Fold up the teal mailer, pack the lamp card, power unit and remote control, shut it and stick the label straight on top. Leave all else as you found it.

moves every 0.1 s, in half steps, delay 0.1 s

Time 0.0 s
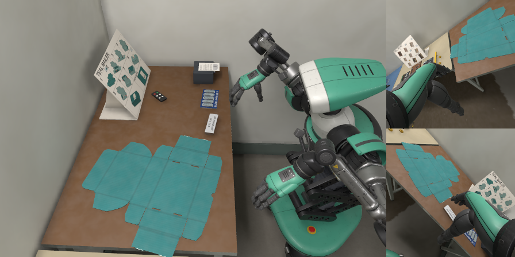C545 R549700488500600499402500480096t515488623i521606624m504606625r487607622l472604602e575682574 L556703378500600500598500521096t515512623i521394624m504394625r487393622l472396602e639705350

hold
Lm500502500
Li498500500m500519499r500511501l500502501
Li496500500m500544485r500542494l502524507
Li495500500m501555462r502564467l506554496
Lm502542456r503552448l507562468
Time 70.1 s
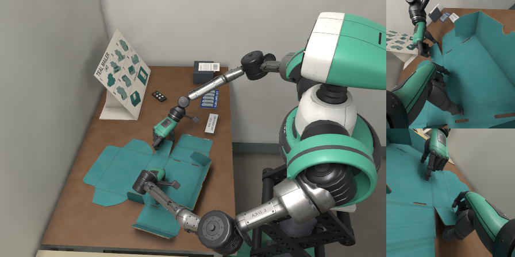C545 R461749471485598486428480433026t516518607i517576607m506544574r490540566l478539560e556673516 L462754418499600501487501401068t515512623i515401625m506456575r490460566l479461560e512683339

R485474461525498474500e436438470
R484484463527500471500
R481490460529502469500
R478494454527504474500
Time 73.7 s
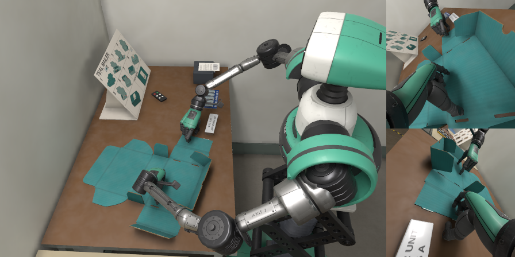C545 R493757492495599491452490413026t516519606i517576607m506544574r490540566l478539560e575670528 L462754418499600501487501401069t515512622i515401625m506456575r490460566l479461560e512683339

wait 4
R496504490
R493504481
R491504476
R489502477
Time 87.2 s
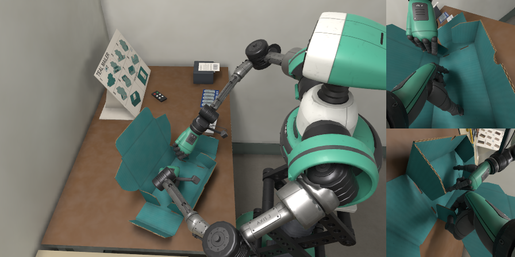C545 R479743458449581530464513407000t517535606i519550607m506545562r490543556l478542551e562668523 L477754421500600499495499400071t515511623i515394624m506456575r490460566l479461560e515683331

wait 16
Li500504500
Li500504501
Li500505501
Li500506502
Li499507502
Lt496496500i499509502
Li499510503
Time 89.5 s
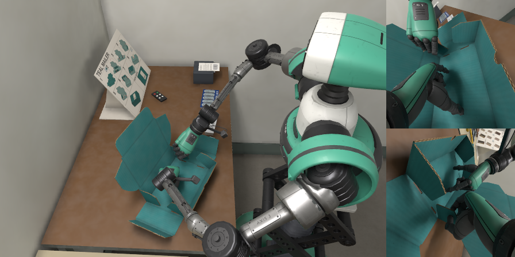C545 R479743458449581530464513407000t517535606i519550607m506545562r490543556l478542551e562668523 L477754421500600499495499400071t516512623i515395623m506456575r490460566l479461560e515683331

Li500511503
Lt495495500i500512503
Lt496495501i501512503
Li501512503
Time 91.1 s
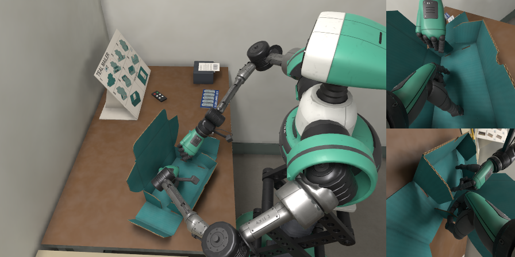C545 R484745458453581535455513411000t517536607i519550608m506545562r490543556l478542551e565670523 L476754421500600500495500400069t515512622i516399625m506456575r490460566l479461560e515683330

hold
hold
hold
hold
Li498510502
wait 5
Lt497496501
hold
hold
hold
Li499508501
Lt498495500
L496492493
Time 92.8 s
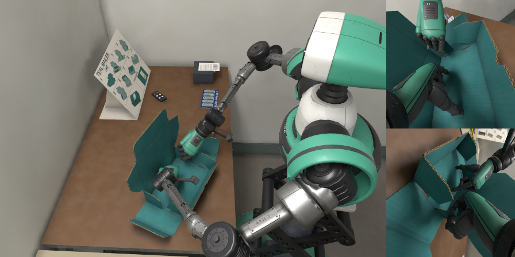C545 R484745458453581535455513411000t517536607i519550608m506545562r490543556l478542551e565670523 L476754421500600501495501400069t515512622i515399625m506456575r490460566l479461560e515683330

L496446493
R501508504 L497406497t500500501i499506501
L499388499501502501500t502504501i501491499
L499410482507504499500i501488498e498466466
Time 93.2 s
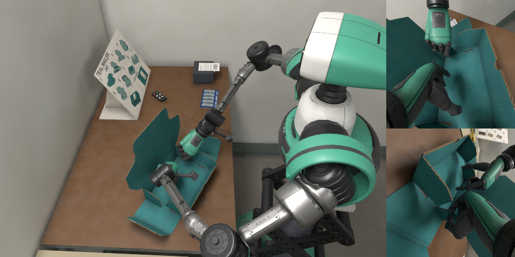C545 R484745458453581535455513411000t517536607i519550608m506545562r490543556l478542551e565670523 L476741420500600500495500400062t513509623i514408626m506456575r490460566l479461560e514677326

R501508504501500499500 L494442459518508496500i501489498e515482452
L490472438528512495500t501501500
L489488428534516495500
L489498425537516495500
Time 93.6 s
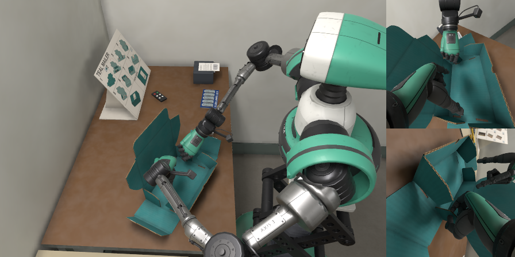C545 R484745458453581535456513411000t518536607i519550608m506545562r490543556l478542551e565670524 L475730412502599514489514402071t515512623i515396624m506456575r490460566l479461560e519676316

L487500426537516495500
L487500426535516496500
Rt503519488i504484488 L487500426534516495500
L490502440527512496500e513510493
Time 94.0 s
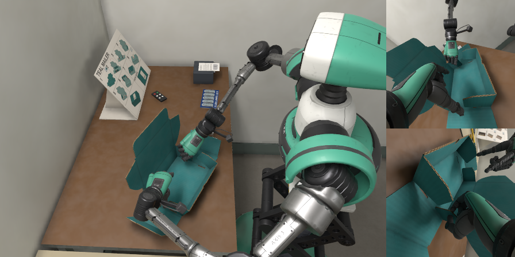C545 R484745458453581535456513411000t518536607i519550608m506545562r490543556l478542551e565670524 L472729398507592538478538410071t515512623i515397624m506456575r490460566l479461560e525680310

L495502469514506497500e504502499
L499502493504502499500
hold
hold
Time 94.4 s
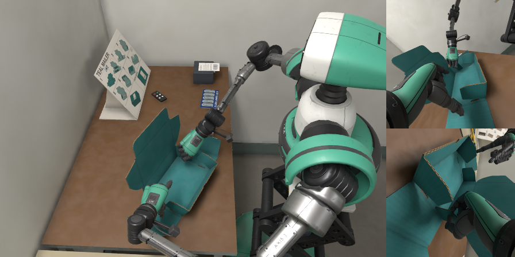C545 R484745458453581535456513411000t518536607i519550608m506545562r490543556l478542551e565670524 L472729392511588546476547415071t515512623i515397624m506456575r490460566l479461560e526680310

hold
Li500497499
Lt517490502i501491497m499500505r500500501
Lt546463498i504480490m498489531r500500517l500501504
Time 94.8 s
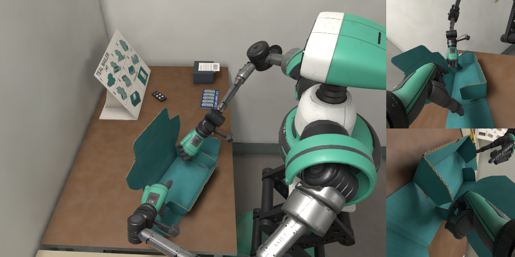C545 R484745458453581535456513411000t518536607i519550608m506545562r490543556l478542551e565670524 L472729392511588546476547415071t518511624i515394623m506456576r490460566l479461560e526680310

Lt559433481i509469480m497446550r496473548l496493529
Lt540413460i509469477m498402528r492421546l487459544
Lt499417454i508479482m500403495r492402516l479422523
Li504490491r497426488l482428499
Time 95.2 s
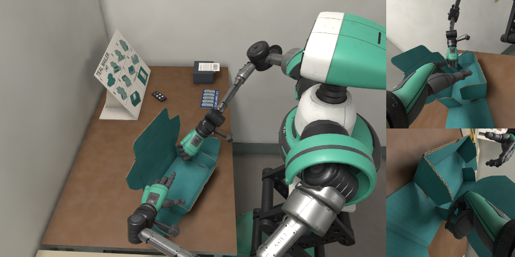C545 R484745458453581535456513411000t518536607i519550608m506545562r490543556l478542551e565670524 L472729392511588546476547415042t579422589i525363604m503367618r483391620l464424606e526680310

Lt479476487i502495495m501483487l495455482
Lt488492497i501496494m500495495r500490491l500485488
Lt494497499r499493493
R500508503 L501500499i500500499l501497497 B500501498
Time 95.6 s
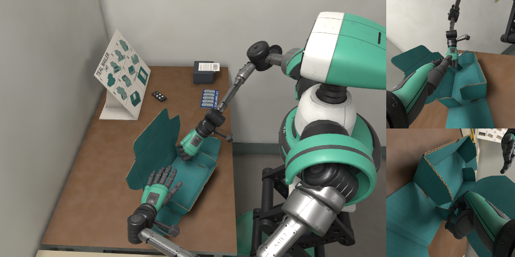C545 R484745458453581535456513411000t518536607i519550608m506545562r490543556l478542551e565670524 L472729392511588546476547415029t557397575i527359600m504348603r482358600l459379587e526680310

R497508500501500499500 L502500496500498500500i500501500m500499499r500497497 B500502495
R496506498501498499500 L503500492500496500500i500501500 B500504491
R492506497501496499500 L503500489500494500500i500496495 B500506488
R492508494501494499500 L506500486500494500500 B500507484
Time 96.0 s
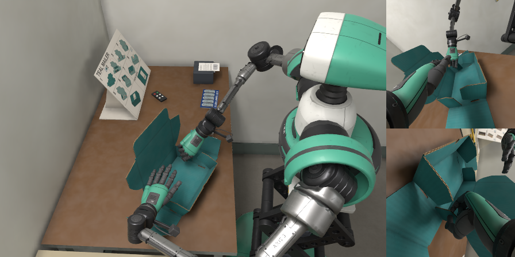C545 R484745458453581535455513411000t518536607i519550608m506545562r490543556l478542551e566670522 L472729392511588546476547415027t555396575i526362604m504347602r482355598l460377585e525680308

R490508493501494499500 L507500485500492500500 B500508482
R489508491501492499500 L507500485500492500500 B499509479
R486506491501492499500 L507500485500492500500 B499510478
R486506491501492499500 L509500483501492499500 B500510477
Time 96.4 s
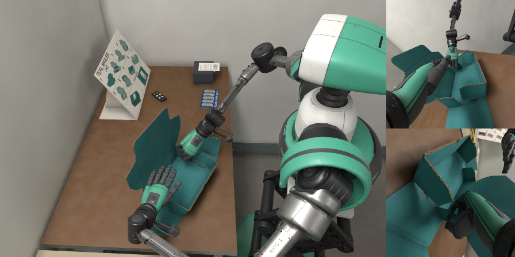C545 R484745458453581535456513411000t518536607i519550608m506545562r490543556l478542551e570670519 L472729392511588545475547415028t555396575i526360601m504347602r482355598l460377585e522679304

R487506490501492499500 L507500482500490497500 B500510477
R487508490501492499500 L507502482499490499500 B499510477
R487508493501492499500 L507500485500492500500 B499510478
R489508494501492499500 L507500485500492500500 B500509480
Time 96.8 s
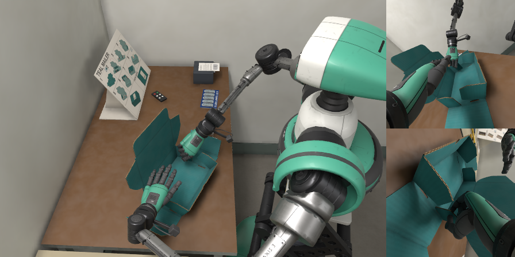C545 R484745458453581536455513411000t518536607i519550608m506545562r490543556l478542551e573669515 L472729392511588545476547415028t555396575i526360601m504347602r482355598l460377585e518677300

R489506494500494497500 L505500487500494500500 B500508482
R492508497500496497500 L504500490500494500500 B500507485
R494508500501498499500 L504500493 B500505488
R497508500501498499500t502519487 L503500494500498500500 B500503492
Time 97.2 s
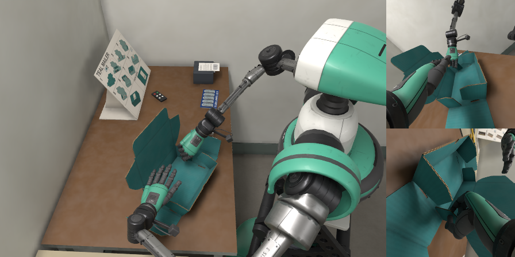C545 R484745458453581536455513412000t518536607i519550608m506545562r490543556l478542551e575668512 L472729392511588545475547415028t555396575i526360601m504347602r482355597l460377585e515675298

L500500500500498500500
L500498503
hold
hold
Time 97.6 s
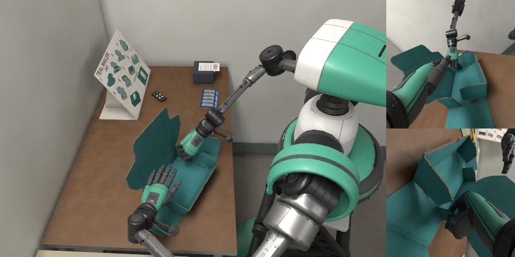C545 R484745458453581535455513411000t518536607i519550608m506545562r490543556l478542551e576668512 L472729393511588546476547415028t555396575i526360601m504347602r482355597l460377585e515675297

hold
R500500500500500500500 L496548504500502500500
L491592505500504500500
L494604508500506500500
L494582506500504500500
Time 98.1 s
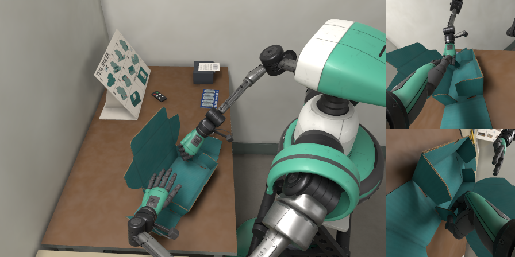C545 R485745458453581535456512411000t518536607i519550608m506545562r490543556l478542551e576668512 L471741393512588545474547416028t555396575i526360601m504347602r482355597l460377585e514683304

L499556501
L500538500
L500518500
hold
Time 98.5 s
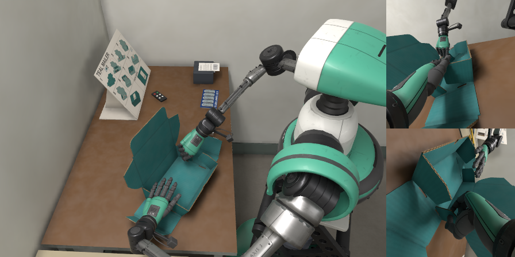C545 R485745458453581535455512411000t518536607i519550608m506545562r490543556l478542551e576668512 L470751394513588546473548416027t554395574i526360601m504347602r482355597l460377585e514687308

Lt501501501
L501506499
L499506499
L491506503e491498508
